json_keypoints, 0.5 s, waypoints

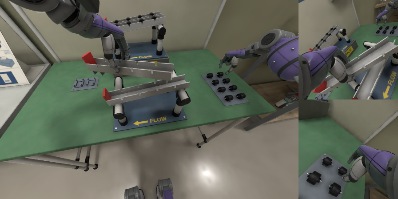R 577 -553 918, 0 0 -100, 100 0 0, 28, tips 15 17 124, 15 77 126, 6 43 74, -10 40 66. L 472 17 1091, -5 -9 -99, -87 50 0, 38, tips 15 -19 124, 23 -72 125, 6 -72 125, -10 -42 56. Base. Head -11 52. Camera 169 -15 1277, 60 -12 -79, -20 -98 0
{"right": {"points": [577.5, -552.9, 1038.5, 553.3, -552.9, 918.5, 601.2, -553.0, 918.4], "thumb": [15.1, 17.1, 124.4], "index": [15.3, 76.5, 125.6], "middle": [5.9, 43.4, 74.2], "ring": [-9.8, 40.4, 65.8]}, "left": {"points": [478.2, 28.1, 1210.8, 446.7, 31.7, 1091.5, 496.9, 2.6, 1091.5], "thumb": [15.0, -18.7, 124.4], "index": [23.4, -71.7, 125.3], "middle": [5.9, -71.8, 125.2], "ring": [-9.9, -42.5, 56.3]}, "base": [0.0, 0.0, 0.000], "head": [-0.199, 0.913]}

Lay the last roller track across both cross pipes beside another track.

{"right": {"points": [577.3, -553.0, 1038.7, 553.2, -553.0, 918.7, 601.2, -553.0, 918.7], "thumb": [15.0, 17.7, 124.4], "index": [15.2, 76.1, 125.5], "middle": [5.9, 43.0, 74.6], "ring": [-9.9, 40.4, 65.9]}, "left": {"points": [480.6, -14.7, 1205.3, 456.9, -26.3, 1086.3, 499.8, -32.5, 1086.2], "thumb": [17.0, -50.7, 114.4], "index": [21.8, -55.3, 121.2], "middle": [5.5, -56.5, 120.1], "ring": [-9.9, -43.5, 55.3]}, "head": [-0.201, 0.913]}
